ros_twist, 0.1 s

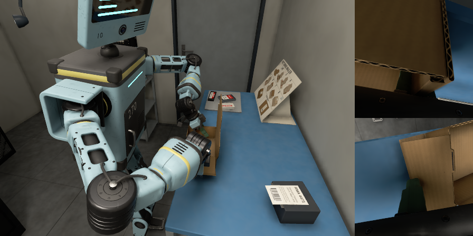R 375 -168 68, 0 37 -93, 1 93 37, 0. L 399 132 28, 55 1 -83, 0 100 1, 9. Base. Camera 408 -733 672, -16 83 -53, 99 16 -4

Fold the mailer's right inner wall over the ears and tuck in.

right_twist: {linear: {x: 0.001, y: 0.144, z: 0.069}, angular: {x: -0.78, y: 0.00, z: 0.00}}
right_gripper: {position: 0.000}
left_twist: {linear: {x: 0.000, y: 0.000, z: 0.000}, angular: {x: 0.00, y: 0.00, z: 0.00}}
left_gripper: {position: 0.008}
cmd_vel: {linear: {x: 0.000, y: 0.000}, angular: {z: 0.00}}
